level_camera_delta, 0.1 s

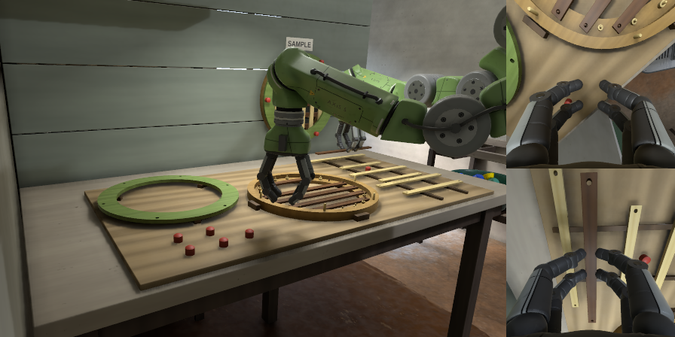R 363 278 1400, 0 100 1, 52 1 -85, 12, tips 18 -14 146, 18 15 146, -18 14 146, -18 -14 146. L 74 259 775, 0 100 0, 95 0 -32, 24, tips 18 20 147, 18 -20 146, -18 -19 146, -18 20 146. Base. Camera 350, 1 25 97, 100 -3 0

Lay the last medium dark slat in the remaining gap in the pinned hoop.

R475490461499500500488t500515493i500477489m500476489r500522489 L500500500t500501500i500500500m500500500r500501500 B500500500
